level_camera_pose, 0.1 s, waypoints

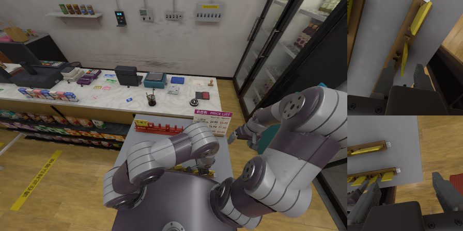R 361 589 288, 0 100 1, 99 0 -11, 94. L 162 795 195, 0 100 0, 15 0 -99, 36. Base. Camera 914, 0 78 63, 100 0 0
R590647322500600501599500489094 L541699299500600500515500401036 B500500500

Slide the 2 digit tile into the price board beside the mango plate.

R590647322500600500599500489094 L540701299500600500515500401036
